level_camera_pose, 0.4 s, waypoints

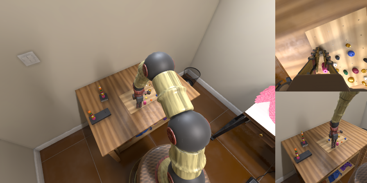R 9 946 531, 0 100 -1, -26 1 97, 13. Base. Camera 977, 0 81 58, 100 0 0
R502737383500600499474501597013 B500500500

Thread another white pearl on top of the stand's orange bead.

R492724380500600500484500599008
